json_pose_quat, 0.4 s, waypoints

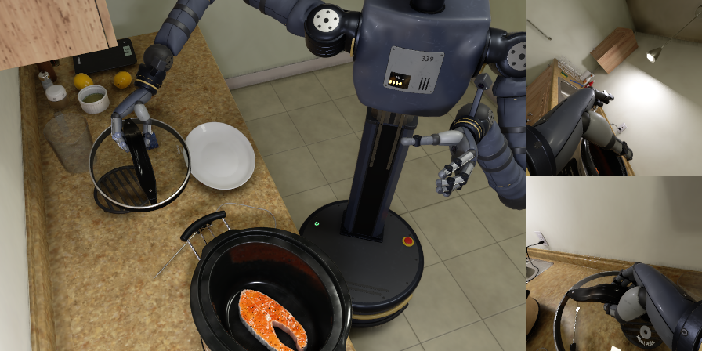R 417 -624 236, 59 36 -72, 60 -80 9, 26, tips 15 25 124, 20 70 126, 4 61 125, -12 60 122, -27 62 109. L 492 17 429, 53 -84 8, -82 -54 -19, 96, tips 15 12 123, 21 -106 124, 4 -106 125, -13 -107 122, -28 -104 102. Camera 1141 -123 1082, -63 -16 -76, -24 97 -1
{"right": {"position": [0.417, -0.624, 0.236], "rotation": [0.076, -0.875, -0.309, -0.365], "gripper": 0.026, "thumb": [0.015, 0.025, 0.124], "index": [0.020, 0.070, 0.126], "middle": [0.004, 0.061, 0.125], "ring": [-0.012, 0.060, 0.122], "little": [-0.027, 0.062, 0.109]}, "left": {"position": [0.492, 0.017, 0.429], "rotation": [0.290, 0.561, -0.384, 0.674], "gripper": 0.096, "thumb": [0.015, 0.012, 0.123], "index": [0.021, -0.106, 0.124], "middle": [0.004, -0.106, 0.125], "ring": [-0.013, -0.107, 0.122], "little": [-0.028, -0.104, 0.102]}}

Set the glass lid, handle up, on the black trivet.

{"right": {"position": [0.377, -0.676, 0.138], "rotation": [0.057, -0.881, -0.284, -0.374], "gripper": 0.011, "thumb": [0.019, 0.049, 0.116], "index": [0.021, 0.054, 0.121], "middle": [0.004, 0.054, 0.123], "little": [-0.027, 0.061, 0.109]}, "left": {"position": [0.491, 0.019, 0.430], "rotation": [0.290, 0.560, -0.384, 0.674]}}
